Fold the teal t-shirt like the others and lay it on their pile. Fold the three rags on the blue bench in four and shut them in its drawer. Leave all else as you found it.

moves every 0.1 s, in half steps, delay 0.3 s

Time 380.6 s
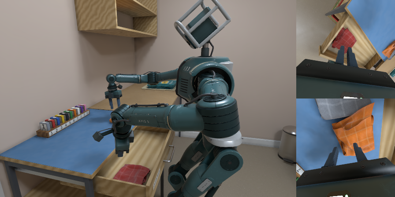C515 R440602558508600497595491470046e508554579 L469601410485591540483458589010e539536346

hold
hold
hold
B499500500
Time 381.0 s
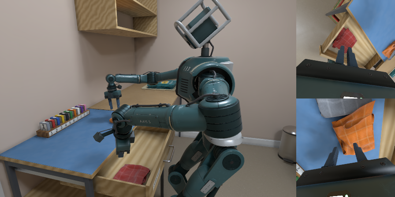C515 R440602557508600497595491471046e508554578 L470601410484591540482458589010e540536346

B494501500
B489502500
B490502500
hold
hold
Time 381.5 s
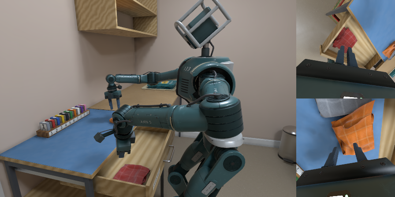C515 R441602556509600497595491471046e508554578 L471602409484591539482458589010e541536345

hold
hold
hold
hold
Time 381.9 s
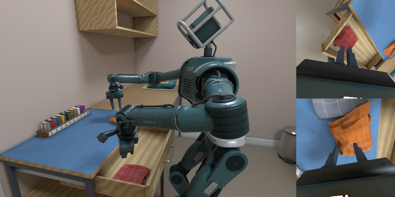C515 R443602556508600497595491471046e511554577 L473602409484591539482458589010e543536345

hold
R496506502
R492512505
R489522507
R485528507
